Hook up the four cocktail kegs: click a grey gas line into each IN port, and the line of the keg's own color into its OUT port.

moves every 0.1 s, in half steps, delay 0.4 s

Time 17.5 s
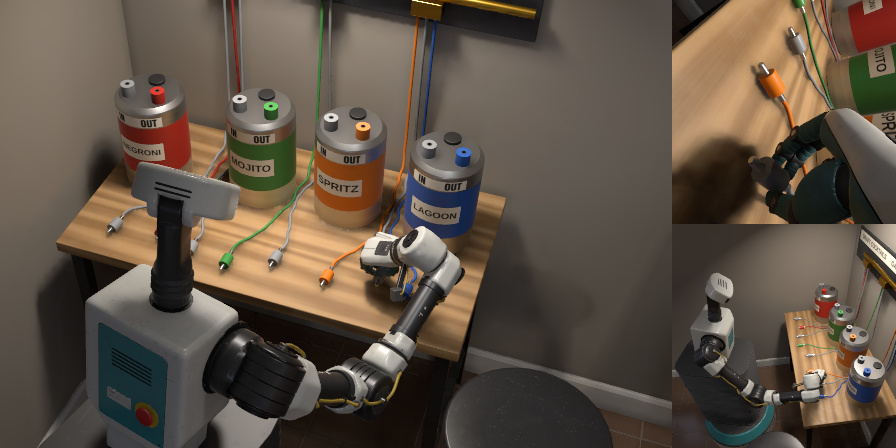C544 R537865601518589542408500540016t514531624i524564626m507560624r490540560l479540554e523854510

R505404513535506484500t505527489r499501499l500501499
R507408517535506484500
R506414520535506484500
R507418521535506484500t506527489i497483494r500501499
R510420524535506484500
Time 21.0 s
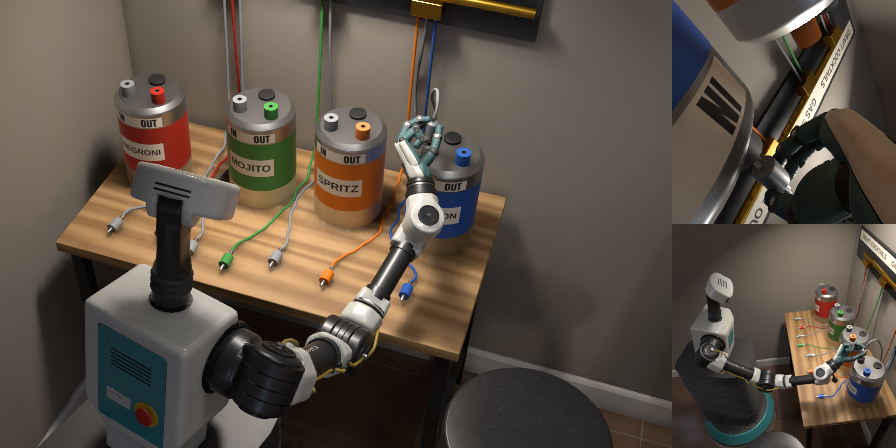C544 R560796638554457572417487554015t515531624i524564626m507560624r490542556l478541551e514844528

R498516501t506523492i498485495m499492497
Rt507526490i497483494m499490495
Rt507527489
Ri497482494
R498514501
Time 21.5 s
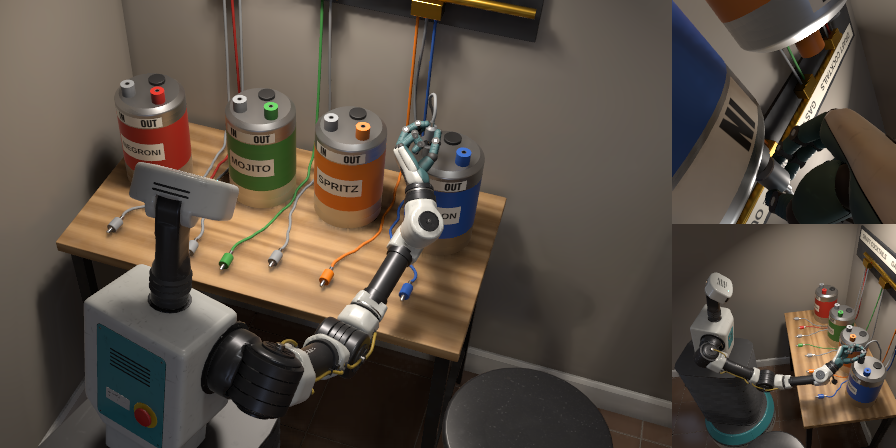C544 R559799638554455572417487554016t514531624i524564626m506561625r490543556l478541551e513845528

R498508501
R500496500496500500500
R500484500
R500474500
R496466497498502501500t506523492i497483494m501494498
R496462497t505518494i498485495m501497499
R496470497t505520493
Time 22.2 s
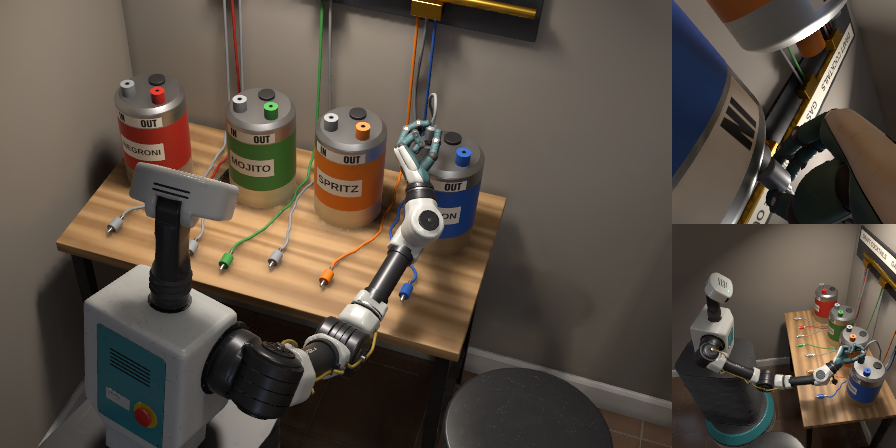C544 R560799638554457572417487554015t514532624i524564626m505560624r490543556l478541551e513845528

Rt505523492i497483494m500494498
Rt505526490i496482493m500493497
Rt505527489i496481493m500492496
hold
Rm500493497
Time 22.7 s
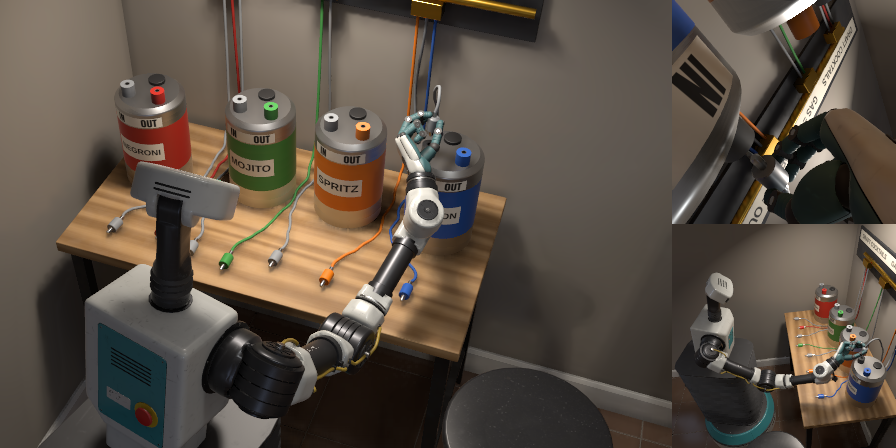C544 R560793639555458572418487555015t516532624i525564626m506559624r490543556l478541551e515843529

R495506498504498495500
R495518498510498493500
R495524498509500495500
R496522497
R496518497502500499500
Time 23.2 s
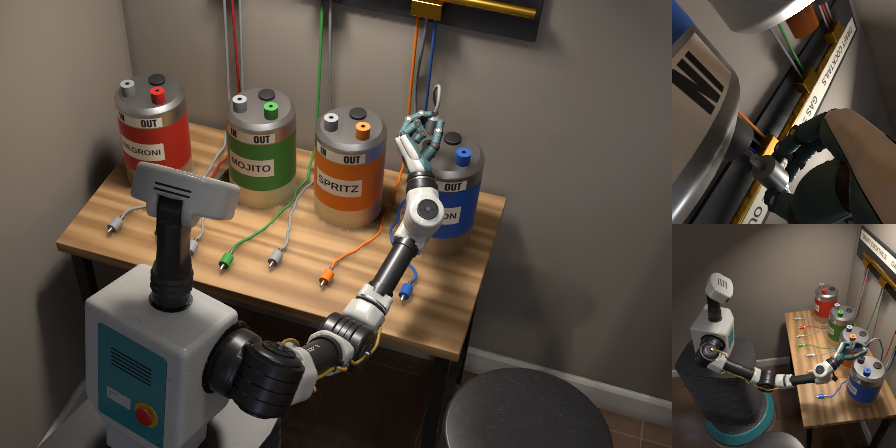C544 R560793638555458572418487555014t516532624i526564626m506559624r490543556l478541551e515843529

R497518499
R496516500
R496514500
R497512499
hold
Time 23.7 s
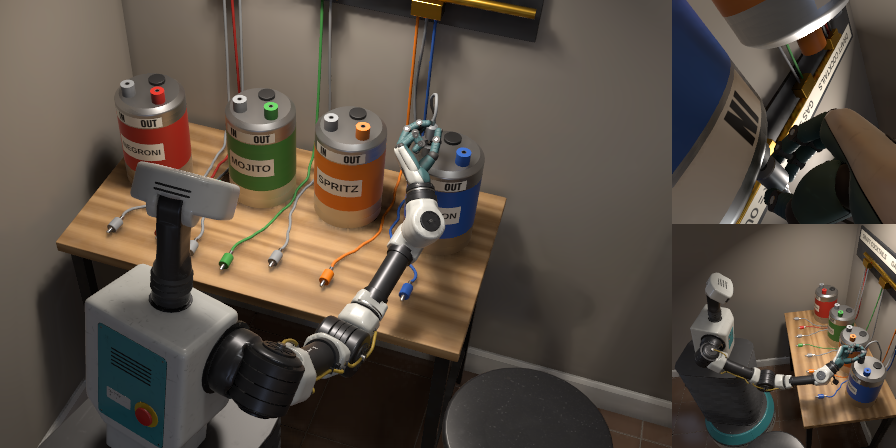C544 R560799638553453570417487554014t516532624i526564626m506559624r490543556l478541551e513845528

R498508501t508526489
hold
hold
R498514501500500504500t509530487i495479491m499490495
R498522501503500510500t509533485i495477490m499488494
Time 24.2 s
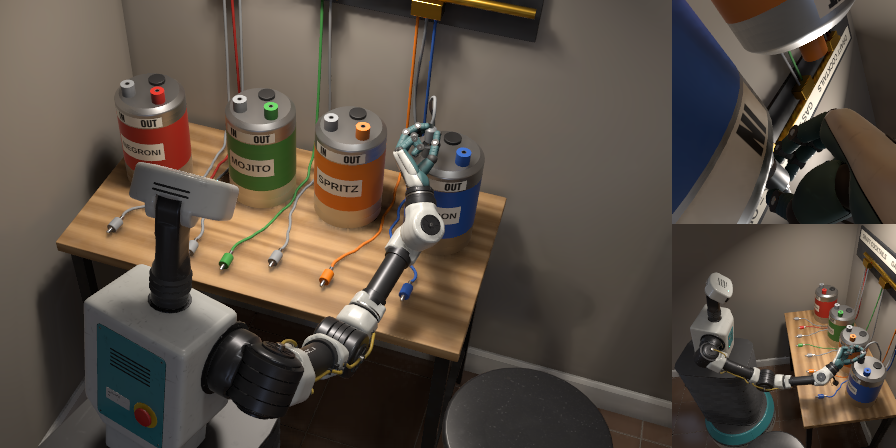C544 R559800638553452570417487554014t514532624i526564626m506559625r490543556l478541551e512845528

R498530501503500514500t510533484
R498528501505500513500
R500534500502502512500t511534484
R501538502502502512500t507533484i494481493m501486492
R499538503498500510500
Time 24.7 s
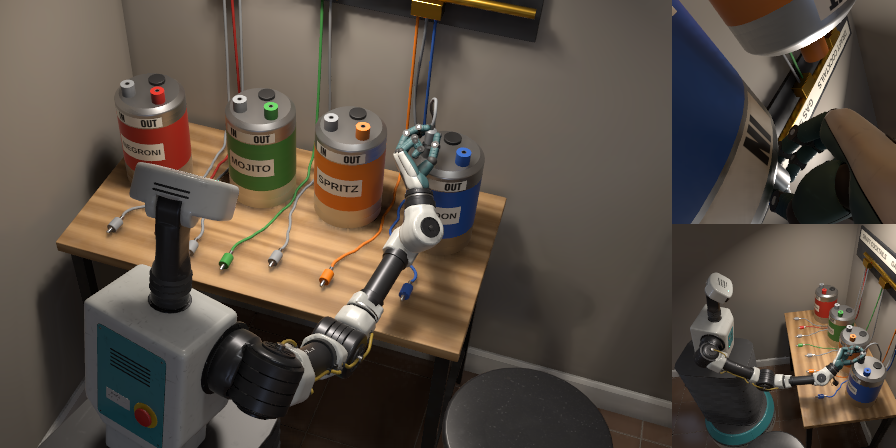C544 R560802638554452569417483553014t513532624i526563626m505559625r490543556l478541551e511845528

hold
hold
hold
hold
R498516501492502498500
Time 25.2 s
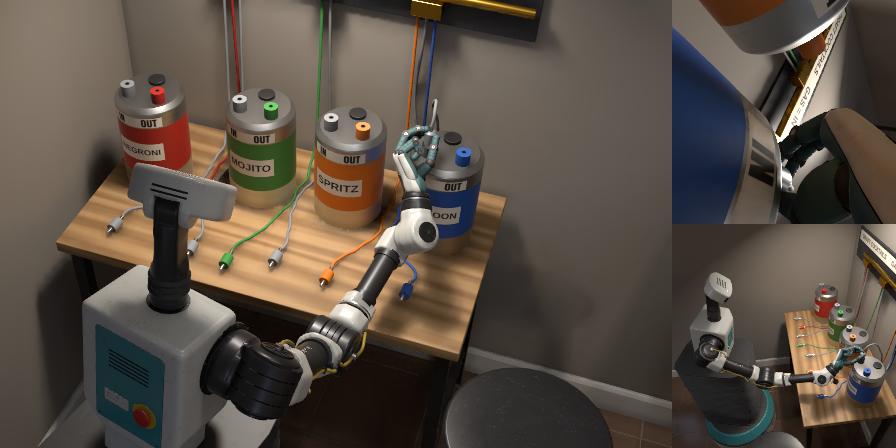C544 R560803638558453567419474552013t509535623i525564626m506562625r490543556l478541551e509845529

R498504501489502492500
R497492499490500489500
R495484498492500489500
R495484498t507531485
hold
hold
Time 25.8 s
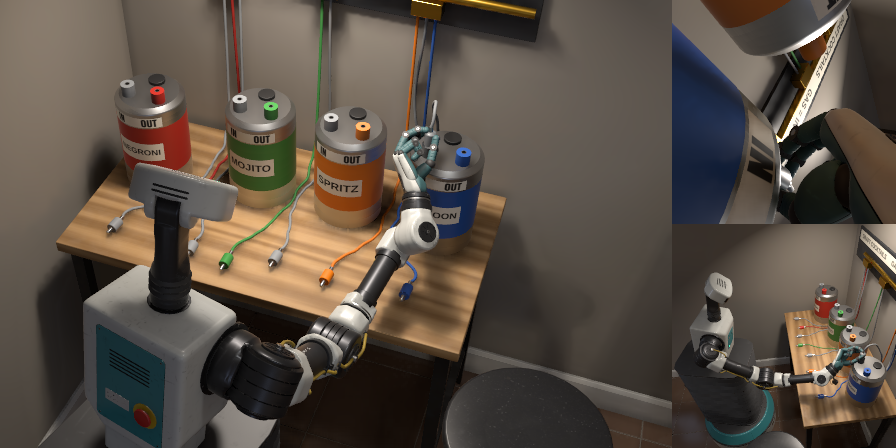C544 R560803638557453568419477553013t510535623i525564626m507562625r490543556l478541551e509846529

R495490498t504525490i497484495m499489496
R496492497501498497500t501509498i499495499m499496499
Rt500499500i500501500m500501500
R494492497t500497500i499503500m500503500
R490490489497500499500t499496499i499505499m501505499
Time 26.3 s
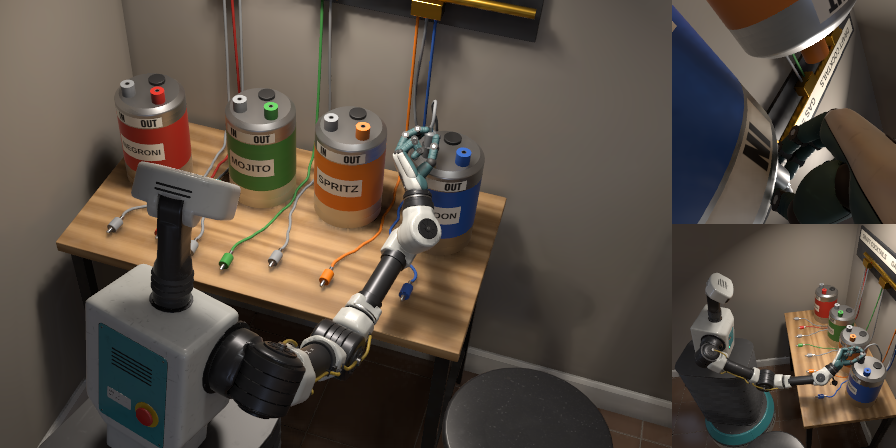C544 R559803638556454569418483554014t512534623i525564626m507560624r490543556l478541551e510846528

R485494481492498502500t501487500i500511499m500512500r500498504l500499502
R484496474485496506500i499508499r500499504l501498505
R482498471480496509500t502492501i499503500m499507501r500498507l500499504
R482500466474494511500t502498501
R482504462469494514500r500500503l500500502
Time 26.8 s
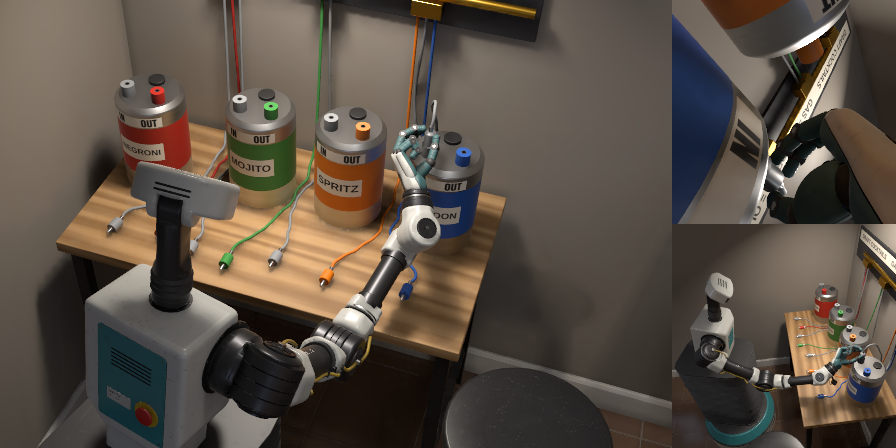C544 R558801637555454570417484554023t512529623i525569626m507565624r490543556l478541551e510847527

R483510459465492516500r500500502
R484516457465492514500r500500502
R486522456463492515500r500500502l500500502
R489528454463492515500
R489530454464492517500r500500501
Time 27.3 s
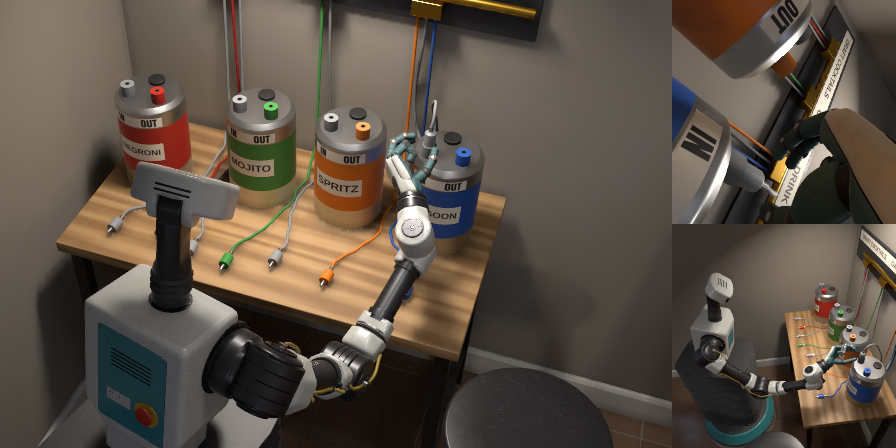C544 R555803630555472579417487554040t515519624i524574626m506574625r490540563l478540556e515853519

R491534453464492517500l501500501
R492538455464494517500
R493542456463494515500l501499501
R493546456463492515500
R495548457463492515500
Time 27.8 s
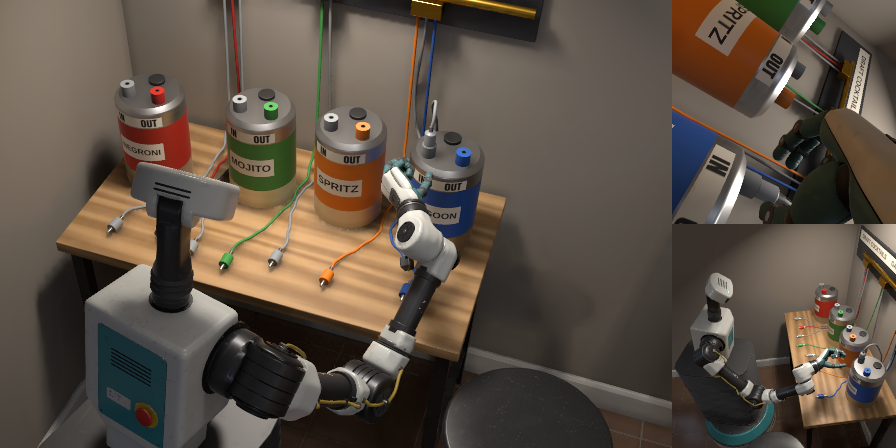C544 R551812617551509586414493551040t515519624i524574626m506574625r490540566l478540559e525854509

R496550459463492515500
R497552461463492515500
R497552465464492517500
R498554467465492516500
R498554471465494514500
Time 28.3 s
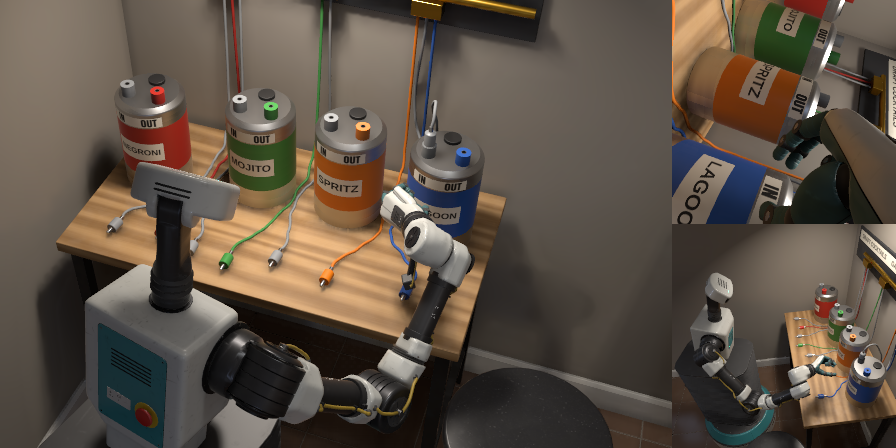C544 R550825606542542580412497548040t515519624i524574626m506574625r490540566l479539560e531852503

R499556473463494515500
R499554478463492515500
R500554482463492515500
R500554487465492514500
R500552491465494514500
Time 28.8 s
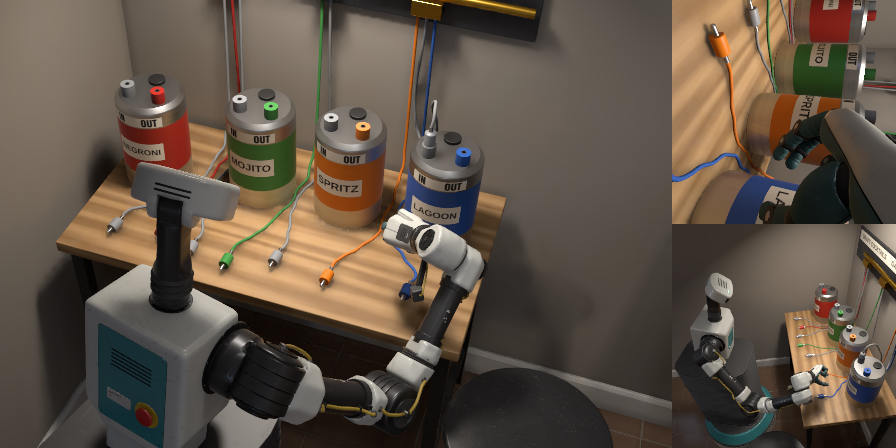C544 R550841597530570565409499543040t515519624i524574626m506574625r490540566l479539560e535850501

R499546494470494511500
R499534498480496509500
R499520498490498503500
hold
hold
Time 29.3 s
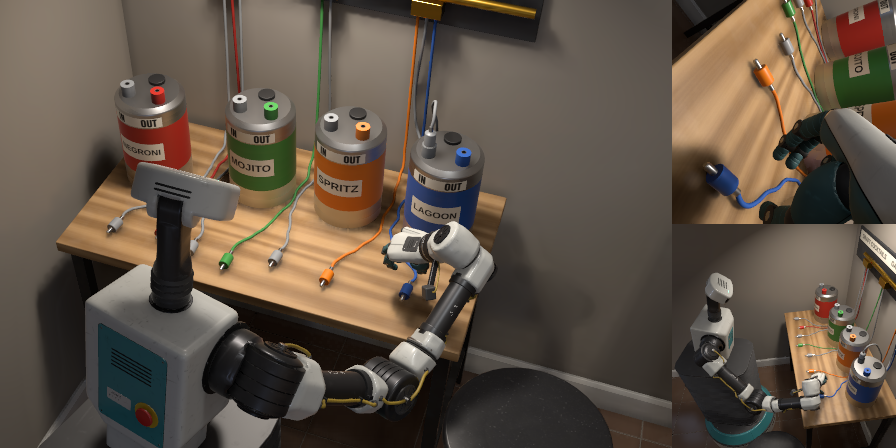C544 R550857592515590540407499537040t515519624i524574626m506574625r490540566l479539560e535847506

hold
R499514503500502500500
R500530504
R501542506497502499500
R501542506t500505500i500494500m500495500
R500536504499502498500
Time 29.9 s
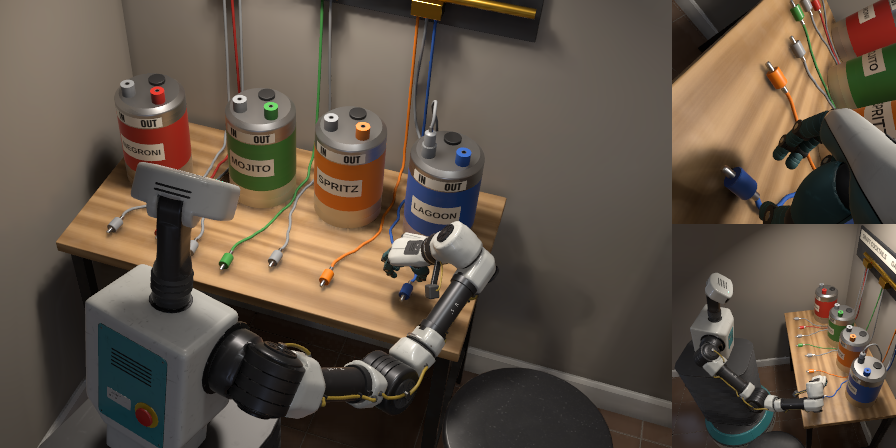C544 R550861592512593534406499535040t515519624i524574626m506574625r490540566l479539560e534846509

R499528503t500505500i500494500m500495500
R499516503t500505500i500494500m500495500
R499510503t500504500i500494500m500495500
Rt500505500i500494500m500495500
Rt500502500i499493500m500495500
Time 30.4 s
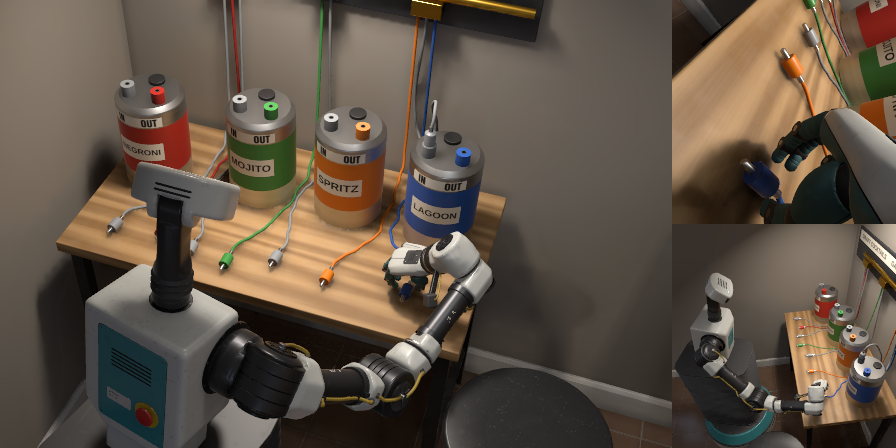C544 R551871593513594533407500537032t515523625i524570626m506570625r490540566l479539560e532848508

Rt500500499i499499499m500495500
Rt500502500i499497499m500499500
Rt501514497i499493498m500497498r500500499l500500499
Rt502525493i498488497m500492496r500500497l500500497
Rt503531488i498484494m499488494
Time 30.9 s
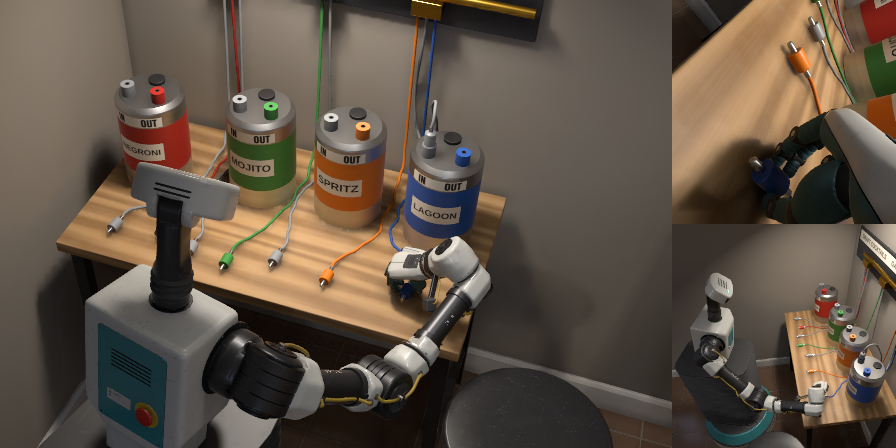C544 R551873594513593533407500537021t515527625i524563626m506563626r490540566l479539560e532848508

Rr500500497l501500497
R497486499t505529489i497482493m499487494r500500497l501501497
R497466499502500499500t506527490r500500497
R498434501512502496500m500488495r500500497l500500498
R500406500525502491500t506528489m500489495r500500497l500500498
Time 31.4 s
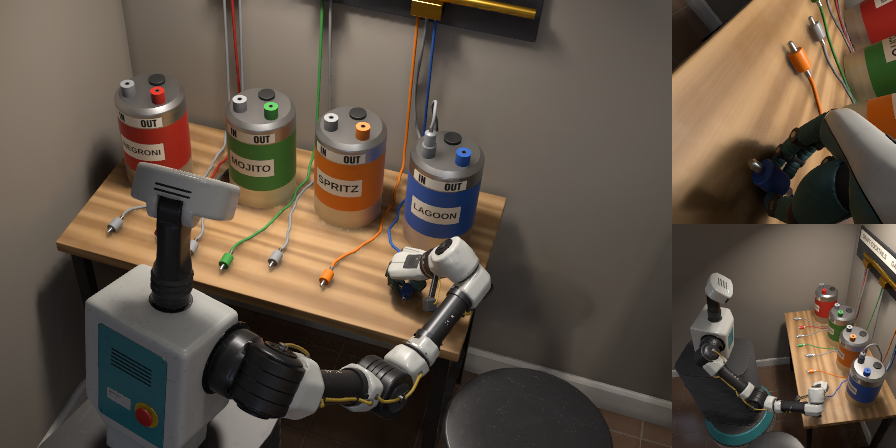C544 R551874594513593533407500537017t514529624i524562626m506561625r490540564l479539557e532848508

R500390500534504487500
R503386501535504486500
R506388506538504487500t507528489r500501498l500501499
R508390511538504487500
R509396513540504486500
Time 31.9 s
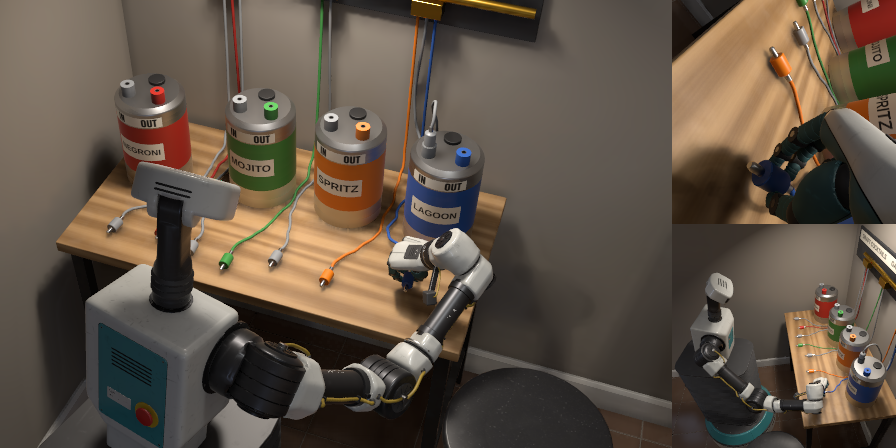C544 R551862595516590540408500538016t513530624i525562626m505560624r490540559l479540554e534848507

R511400517540504486500i496481493r499501499l500501499
R515406519538504487500
R515412524537504485500
R518418525539504484500r500502499
R519422528540504486500
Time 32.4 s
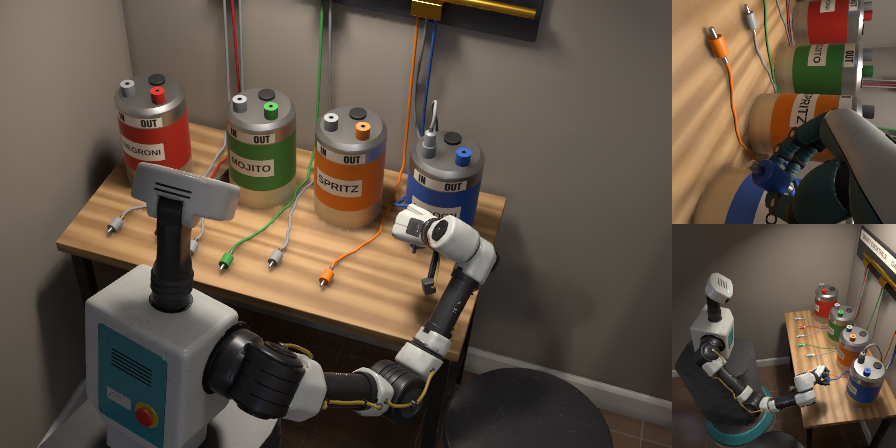C544 R554834597528569566409498541016t514530624i525562626m505560624r491541557l479541552e538846503

R520428530538504487500
R520436534538504487500
R522442538539504484500
R523450540539504484500
R525456543540504486500t507527489i495480492
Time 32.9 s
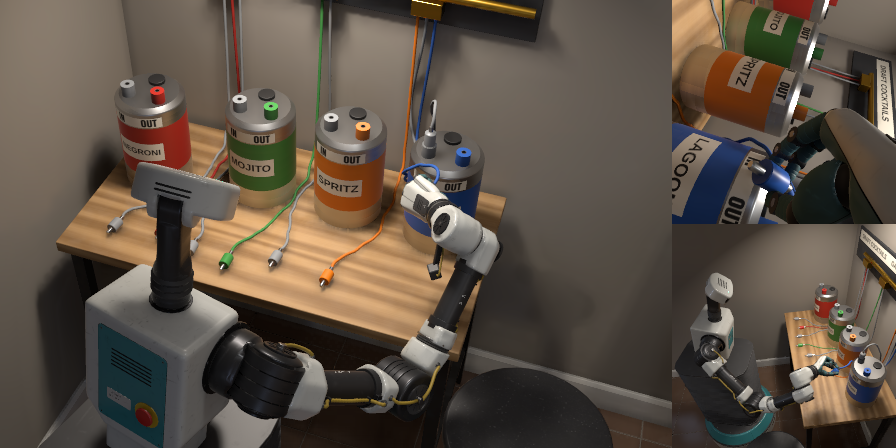C544 R559811604538540584410495543015t514531624i526562626m505560624r490543556l478542551e541842504

R526464545540504486500
R528472549540504486500
R526482549539506484500
R526490549537506485500
R523496547534504487500t508527490i493479492m500490496
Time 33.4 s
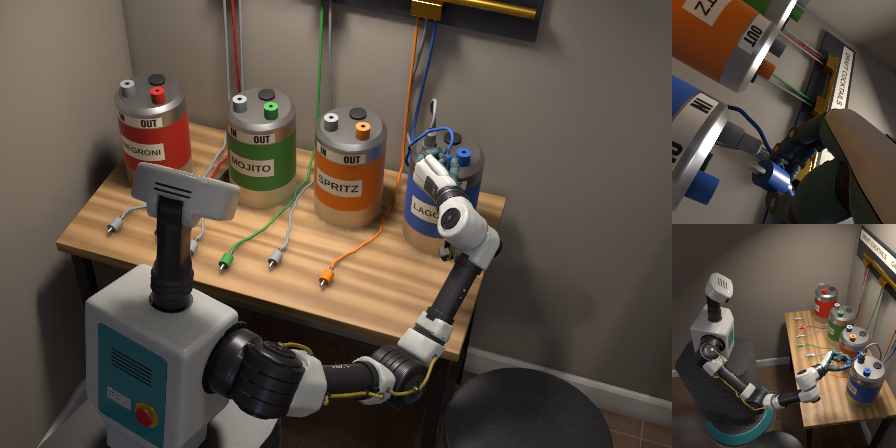C544 R566797614544505590411492544015t514531624i526562626m505560624r490543556l478542551e538841509

R519500540524504490500
R515502533517504493500
R512500523
R504498512504502498500t505529489i498479492m500493497
hold
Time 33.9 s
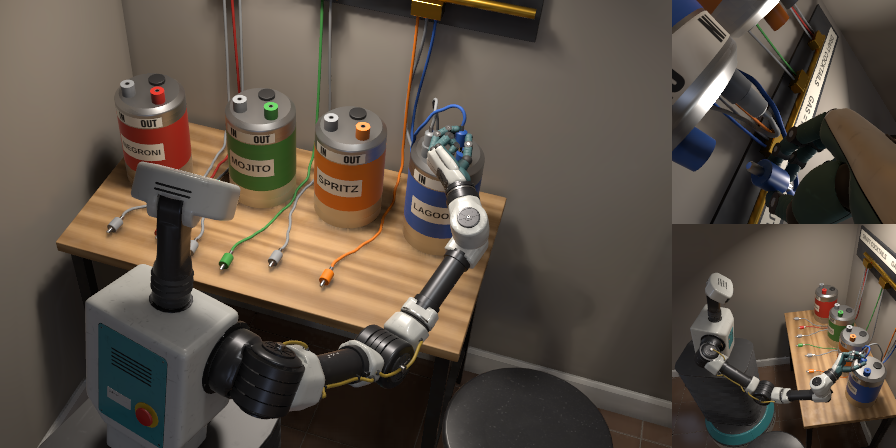C544 R573792626545474585411489544015t514531624i527562626m505559624r490543556l478542551e531839520

hold
hold
R499506498496500505500
R501516497493498508500
R501522497492498506500
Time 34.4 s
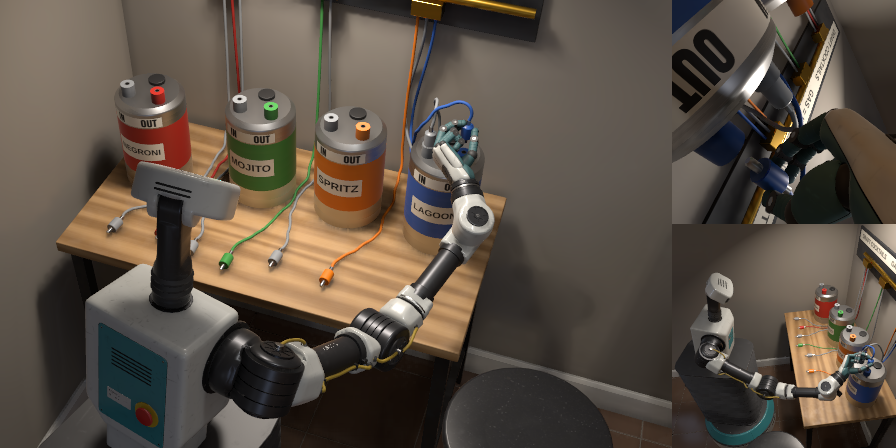C544 R577793632545464581411488544015t517530624i524562626m505557624r490543556l478542551e530834525

R499520498
R497518499t504529489m500494498
R495516498
R495516498
R496516500
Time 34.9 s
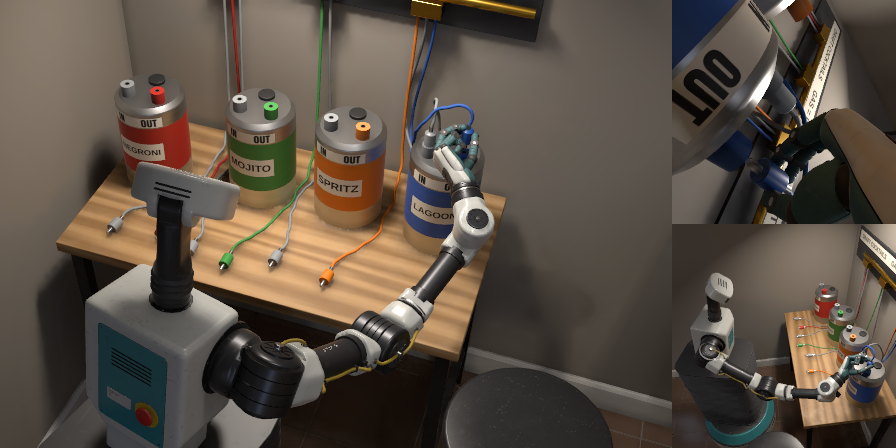C544 R578796632546468583411486544015t516530624i524562626m505557624r490543556l478542551e530835524

R498512501500500500500
R500510500
Rt505527489i496478491m501492496
hold
hold
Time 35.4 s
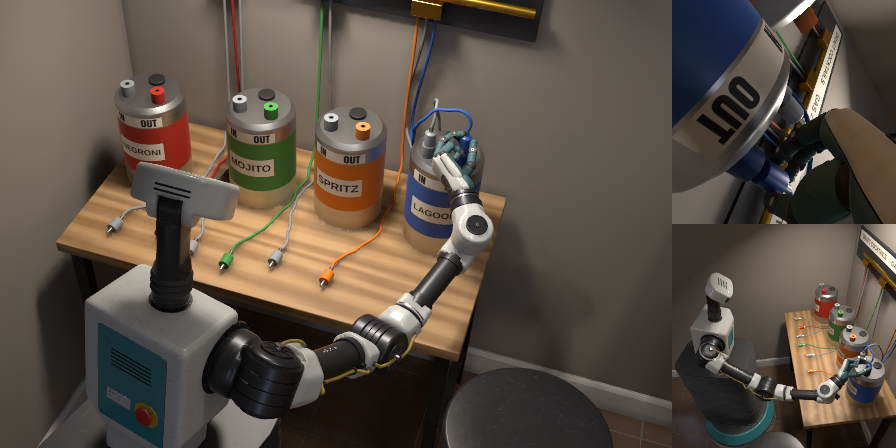C544 R577800632546468583411486544015t515530624i524562626m505558625r490543556l478542551e529837523

R499510498500500504500t505531487i496476490m499490495
R499518498501500511500t505534485i496475489m499489495
R498526501502502512500
R499530503502502512500t507534484m500488494
R502536504500500513500
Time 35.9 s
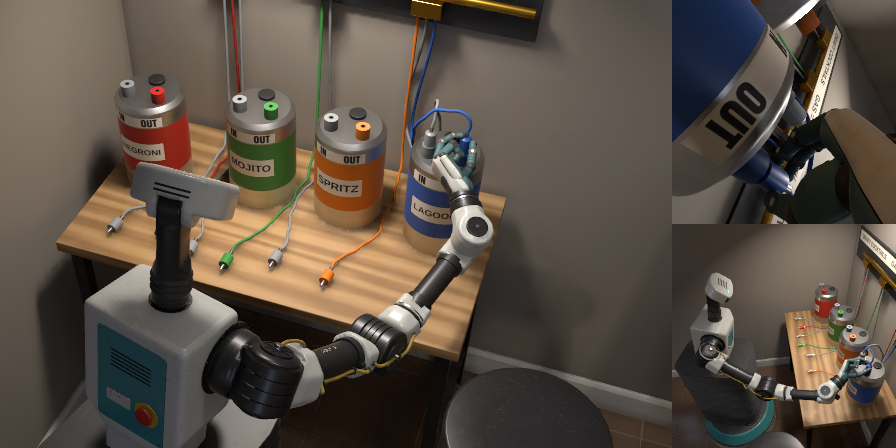C544 R577801632546468583411486544015t515530624i524563626m506559625r490543556l478542551e529837523

R504540503499500514500t507534485i497478491m500485492
R503538501
hold
R501530502495502503500
hold
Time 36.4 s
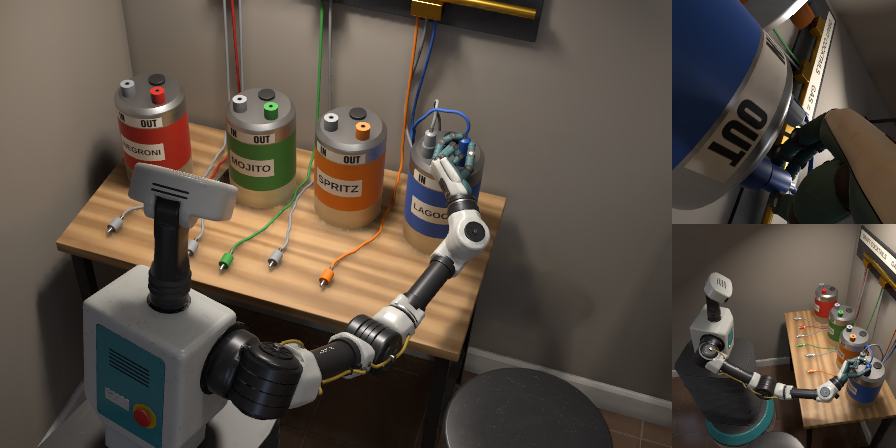C544 R577803632548468582412477542015t510532623i523562626m505561625r490543556l478542551e527838524

hold
R500516500494502497500
R499504498491502491500
R499492498492500489500
R498482496493500488500
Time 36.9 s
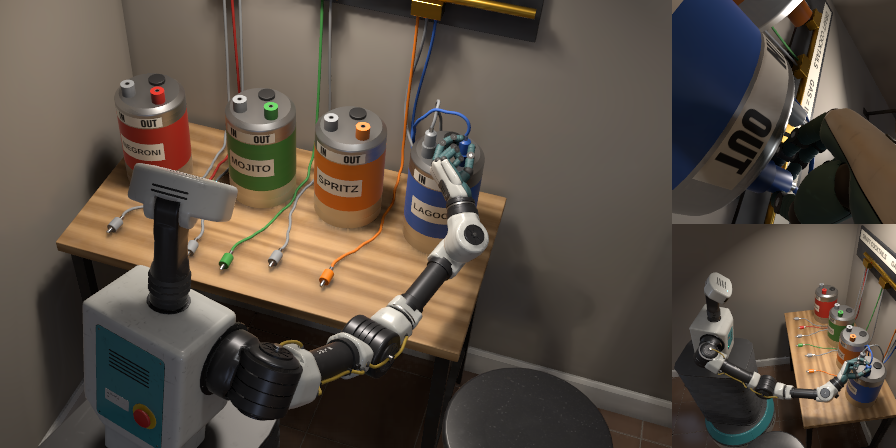C544 R577804632549469581413473542014t509533623i524563626m504561625r490543556l478542551e527838524

R495482496
hold
R496484497
R496484497501500497500t504534484m501487494
hold
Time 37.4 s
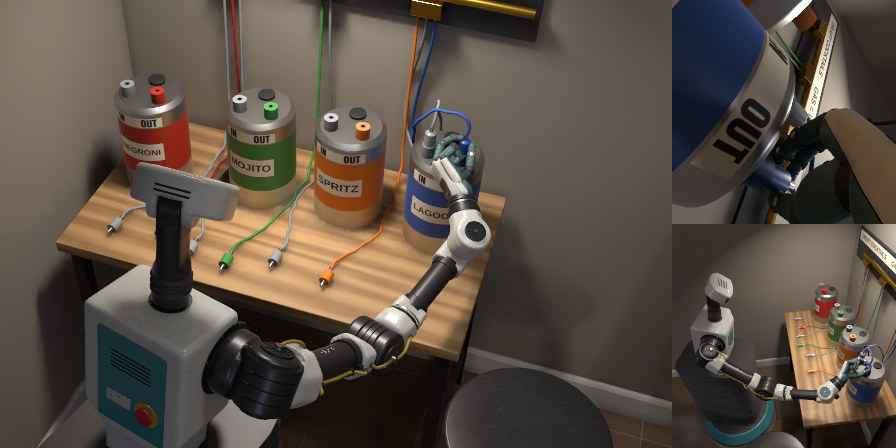C544 R577803632548470583412480543014t512532624i524563626m504560624r490543556l478542551e528838523

R496490497t501518494i498488496m500493497
R496496497t499500500i499500500m499500500
R496500497t499498500i499502500m499502500
Rt499496500i499504500m499504500
R494502494498500501500t500491500i500510499m499512501r500499502l500499501
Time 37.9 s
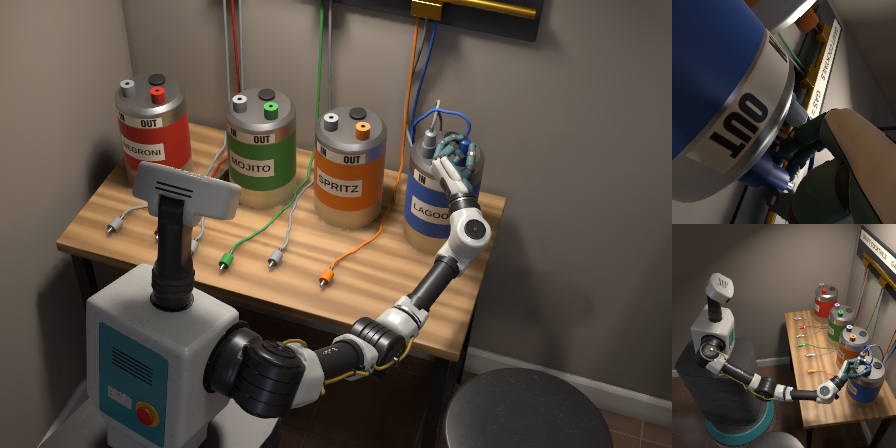C544 R577803632547470583412482544014t514532624i525563627m506559624r490543556l478542551e528839523

R490500485496500502500t500489500i499511499m500512501r500496503l501497503
R488500473491500505500t501493500i499507499m501509501r500499505l501498505
R488498464482500509500i499501499r500499504l500499503
R488500452475502513500r500501505l500500502
R491504439473504517500l500500502
